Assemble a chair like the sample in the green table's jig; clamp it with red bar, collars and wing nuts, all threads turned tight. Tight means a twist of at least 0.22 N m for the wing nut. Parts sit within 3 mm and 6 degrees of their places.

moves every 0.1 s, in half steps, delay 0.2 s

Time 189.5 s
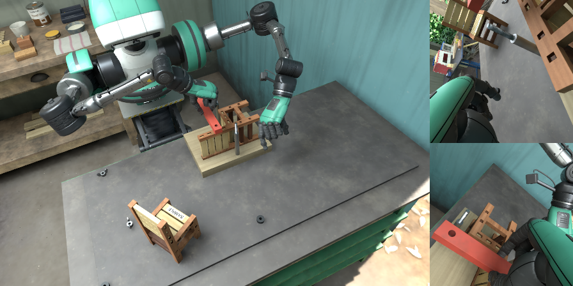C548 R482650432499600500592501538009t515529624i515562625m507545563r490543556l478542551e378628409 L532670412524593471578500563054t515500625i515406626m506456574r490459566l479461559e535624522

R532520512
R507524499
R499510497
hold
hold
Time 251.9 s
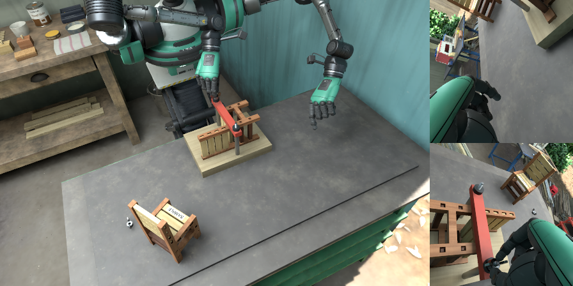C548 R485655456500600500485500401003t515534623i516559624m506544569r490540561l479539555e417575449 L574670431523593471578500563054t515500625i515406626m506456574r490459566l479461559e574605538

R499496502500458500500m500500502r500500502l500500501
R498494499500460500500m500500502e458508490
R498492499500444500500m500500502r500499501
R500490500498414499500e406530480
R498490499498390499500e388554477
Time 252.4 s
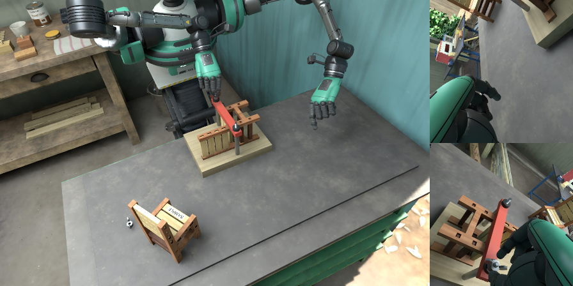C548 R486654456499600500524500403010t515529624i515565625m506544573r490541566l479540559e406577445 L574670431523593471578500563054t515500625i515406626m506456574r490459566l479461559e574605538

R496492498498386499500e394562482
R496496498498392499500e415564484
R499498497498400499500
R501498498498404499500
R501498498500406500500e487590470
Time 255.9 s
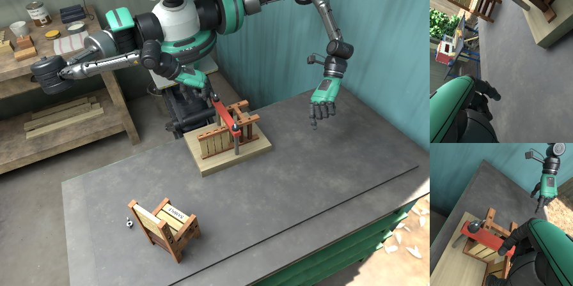C548 R470647437501600500597499523019t516523624i515570625m506544574r490540566l478540559e365614440 L574670430523593471578500563054t515500625i515406626m506456574r490459566l479461559e574605538

R421500397499512502500e474504519
R423514398499512502500e477508516
R426536401499510502500e484510512
R431556408499510502500
R435570414499510502500
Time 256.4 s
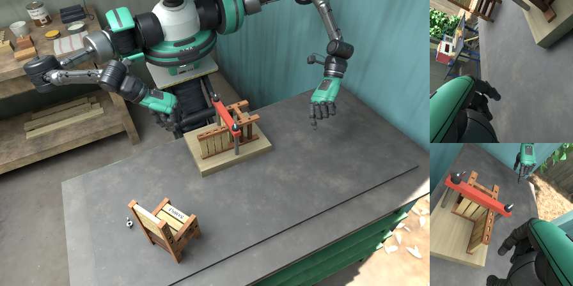C548 R453646413500600500599500514019t515523624i515570625m506544574r490540566l478540559e356616446 L574670431523593471578500563054t515500625i515406626m506456574r490459566l479461559e574605538

R435580419500510500500
R435578419500508500500
R438578418499508502500
R438580418497508501500
R438580418497510501500
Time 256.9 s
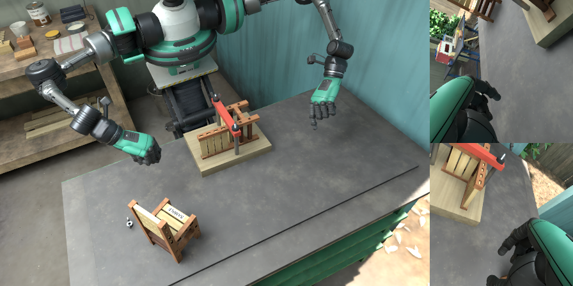C548 R434664388501600501600499504019t515523624i515570625m506544574r490540566l478540559e355621447 L574670431523593471578500563054t515500625i515406626m506456574r490459566l479461559e574605538

R439578420500510500500
R441576421500508500500e544520474
R448566431497508501500
R462548448497506501500
R478528471
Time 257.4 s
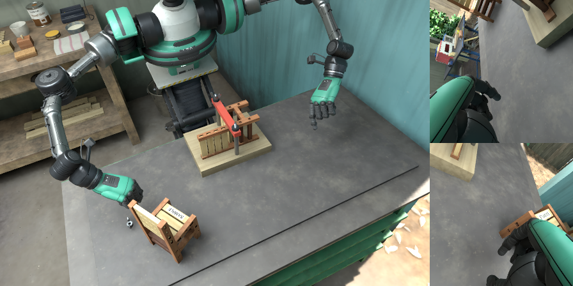C548 R418684368501600501600499497019t515523624i515570625m506544574r490540566l478540559e363627442 L574670430524593471577500563054t515500625i515406626m506456574r490459566l479461559e574605538

R490512487
hold
hold
hold
hold
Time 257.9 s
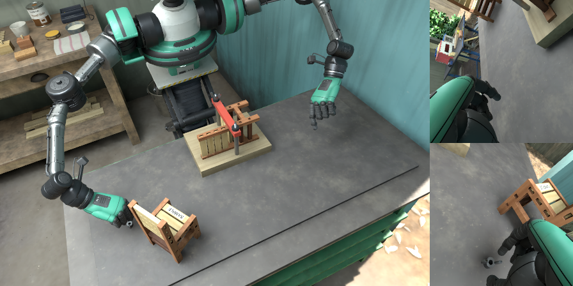C548 R412692360500600500600500494019t515523624i515570625m506544574r490540566l478540559e370630438 L574670430523593471578500563054t515500625i515406626m506456574r490459566l479461559e574605538

R507510499
R512522499500502500500
R513530499
R509530500t500502500i500498500
R506526501t500504500i500496500
R502522501i500496500
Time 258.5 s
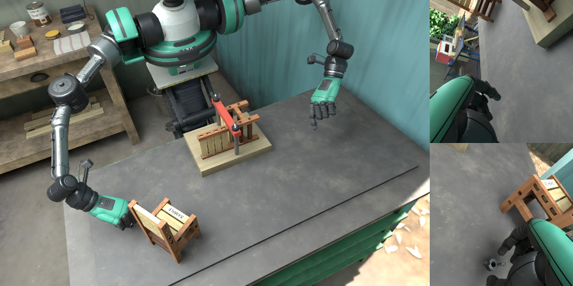C548 R414695360500600500600500493019t515523624i515570625m506544574r490540566l478540559e371632438 L574670430523593471578500563054t515500625i515406626m506456574r490459566l479461559e574605538

R499514502t500504500i500496500
Rt500503500i500496500
Rt500503500i500496500
Rt500503500i501495500
Rt500503500i501495500
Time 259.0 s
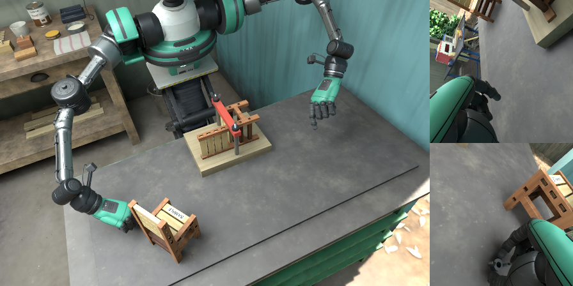C548 R415700360500600500600499493011t515528624i515566625m506544574r490540566l478540559e372634437 L574670431523593471578500563054t515500625i515406626m506456574r490459566l479461559e574605538

Rt500503500i501494500
R496502500501500503500t500503500i501494500
R497500501t500503500i501493499
R505486504499504502500t499500500i500496499
R515468511500510500500t500506498i500493497m500500499r500500499
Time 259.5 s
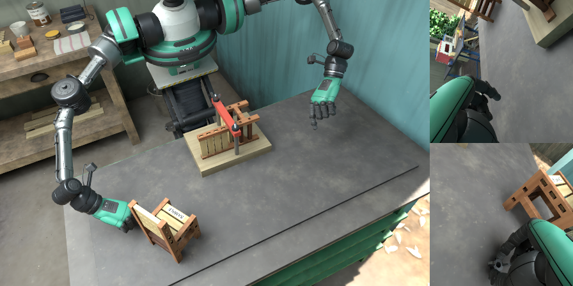C548 R415699360500600500600500493006t515531624i516561626m506544574r490540566l478540559e372634437 L574670431523593471578500563054t515500625i515406626m506456574r490459566l479461559e574605538

R539446526500524500500t501511496i501489496m500500497r500500497l500500497
R564436544500538500500t502514496i502488496l501500497e434460534
R583428554499548497500m500500497r500500497e438454536
R590426559499552497500m500500497r500500497l501501498
R591426560502554496500m500500497l501501498
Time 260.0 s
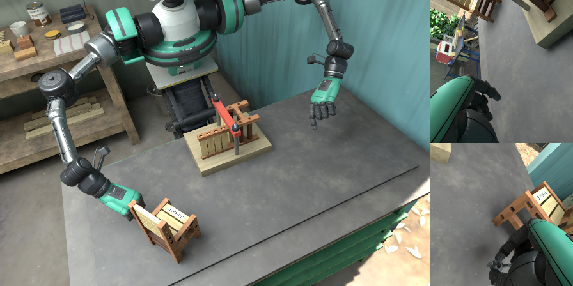C548 R422691365499600500597501478004t515532624i516559625m507544572r490540564l478540557e363629442 L574670430523593471578500563054t515500625i515406626m506456574r490459566l479461559e574605538

R591428562502554496500m500500497r500500497l500500498
R591428560502554496500m500500497r500500497l500500498
R591428560501554498500
R591432560501550498500m500500497r500501497l500501498e540466474
R593438561501544498500
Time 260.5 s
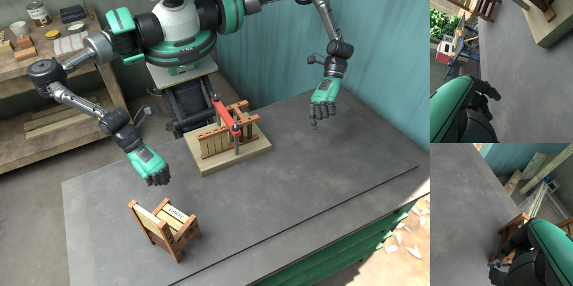C548 R446671381500600500574500433004t515533624i516559626m507544567r490540559l479540554e357620445 L574670430523593471578500563054t515500625i515406626m506456574r490459566l479461559e574605538

R596446565501534498500m500500497l500501498
R600454566503526499500
R602460567503520499500m500501498r500501499e587466466 L500500500
R602464567503518499500e598462471
R601464569500516500500e604464478
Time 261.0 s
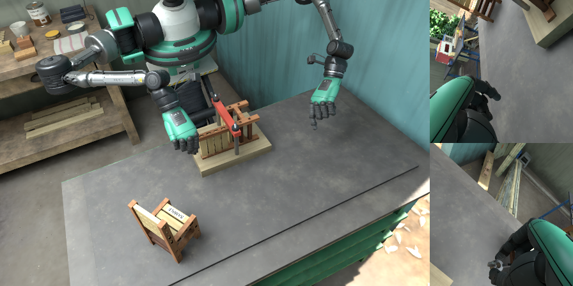C548 R470657397500600500549500413004t515533624i516559626m507544563r490541557l478542551e372612437 L574670430523593471578500563054t515500625i515406626m506456574r490459566l479461559e574605538

R601464569500516500500r499502499e608470484
R599464568501514498500e611468492
R591476562503514499500e604472502
R561496540e571488503
R529522519500504500500
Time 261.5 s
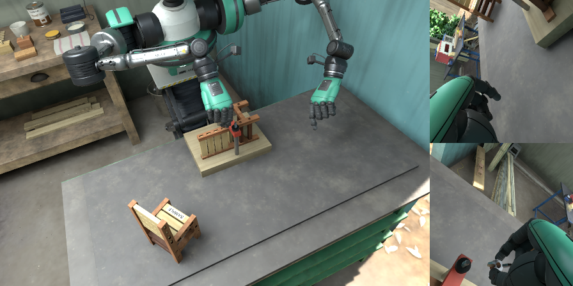C548 R493649412500600500537500407005t515533624i516559626m507545562r490543556l478542551e398604432 L574670431523593471577500563054t515500625i515406626m506456574r490459566l479461559e574605538

R505524504
R497510501
hold
hold
R500502500499500502500
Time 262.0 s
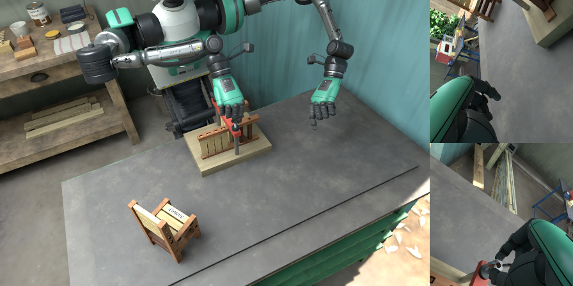C548 R501651418500600500533500406005t515533624i516559626m507545562r490543556l478542551e407603433 L574670430523593471578500563054t515500625i515406626m506456574r490459566l479461559e574605538

R498506499498500504500
R498506499498500505500
R497504501498500505500
R499502502
hold
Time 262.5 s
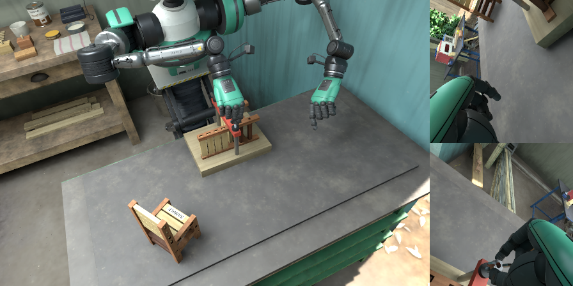C548 R501652418497600499533500406005t515533624i516559626m507545562r490543556l478542551e408603433 L574670430523593471578500563054t515500625i515406626m506456574r490459566l479461559e574605538

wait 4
R502500501501500498500
R502502501
R500504500
R497508501
R499510502
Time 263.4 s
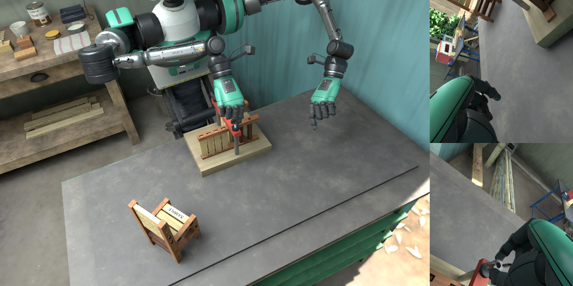C548 R501653418497600499533500406005t515533624i516559626m507545562r490543556l478542551e408603433 L574670430523593471578500563054t515500625i515406626m506456574r490459566l479461559e574605538

R500510500
R500508500
R500508500
R500510500
R500510500
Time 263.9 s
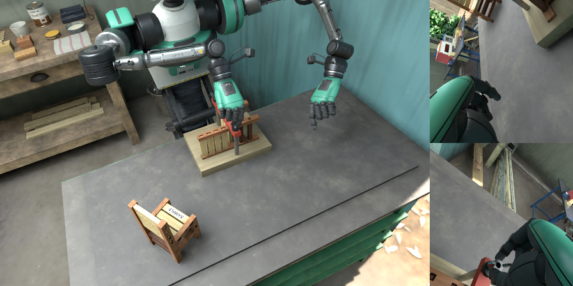C548 R501655418497600499533500406005t515532624i516559626m507545562r490543556l478542551e408604432 L574670430523593471578500563054t515500625i515406626m506456574r490459566l479461559e574605538

R500508500
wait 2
Rt500506498i501494498
Rt501500500i500499500
Rt500499500i500501500
Rt500499500i500502500
Rt500498500i500502500
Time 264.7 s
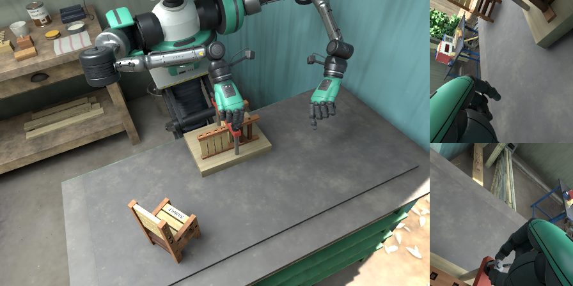C548 R501657418497600499533500406005t515532624i516559625m507545562r490543556l478542551e408605432 L574670431523593471578500563054t515500625i515406626m506456574r490459566l479461559e574605538

Rt500498500i499503500
Rt500492500i499510500m500499504r500498504l500499503
Rt500487500i500514500r500499504
Rt500490500i500512500m500499508r500498507l501498506
hold
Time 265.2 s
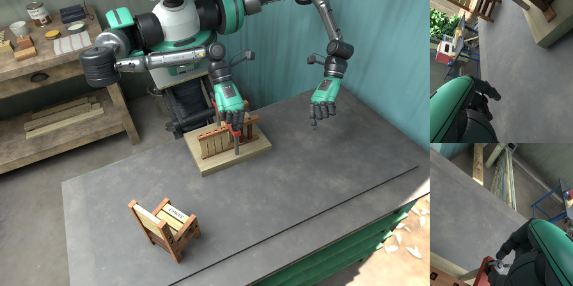C548 R501657418497600499533500406012t515527624i515564626m507545563r490542556l478541551e409605432 L574670430523593471578500563054t515500625i515406626m506456574r490459566l479461559e574605538

Rm499500506r500500503l500500503
Rm499500504r500500502l500500502
Rr500500502
hold
R496494505501500498500r500500502l501500501
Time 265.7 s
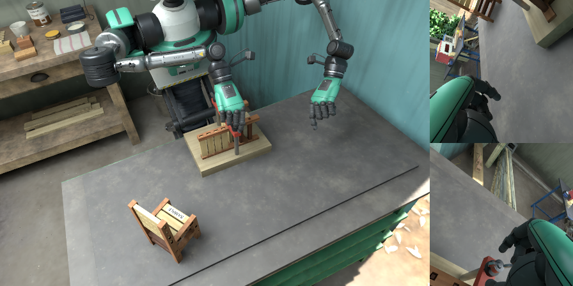C548 R501657418497600499533500406028t515517624i515576626m506544573r490541563l478540558e409605432 L574670430523593471578500563054t515500625i515406626m506456574r490459566l479461559e574605538

R491486516502500495500
R484484517
R476490509
R473496506
R474500510
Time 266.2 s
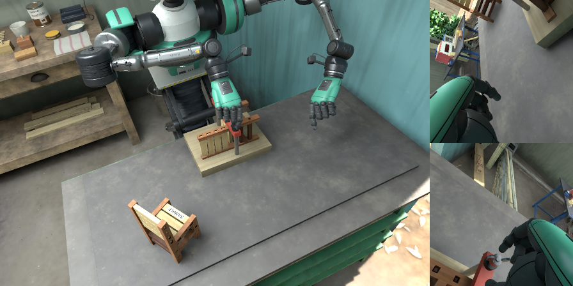C548 R499655420499600500533500406028t515517624i515576626m506544574r490541566l479539559e406605432 L574670430523593471578500563054t515500625i515406626m506456574r490459566l479461559e574605538

R478500519e479490502
R483500523
R491500529
R500500530i500496499
R511500529i500495499
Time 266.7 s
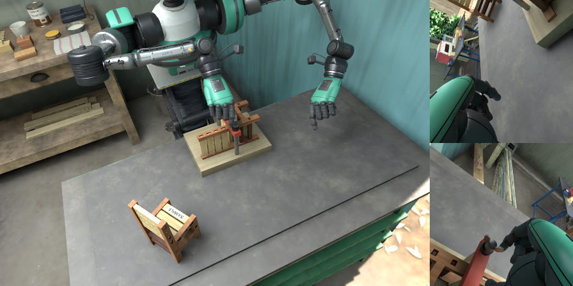C548 R494655423500600500533500406029t515517624i515579626m506544574r490541566l479539559e401604432 L574670430523593471578500563054t515500625i515406626m506456574r490459566l479461559e574605538

R520498524501500498500i500494499
R527498518
R529498509i501494500
R527500503i502495500
hold
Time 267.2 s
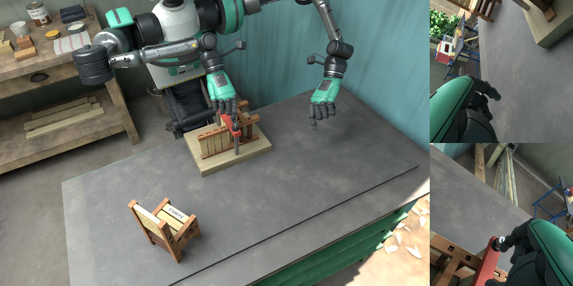C548 R497655429500600500532500405028t515517624i514577625m506544574r490541566l479539559e405603432 L574670430523593471578500563054t515500625i515406626m506456574r490459566l479461559e574605538

hold
Ri501501500
Ri500503501
R507500494i500504501
R517500486i500505501
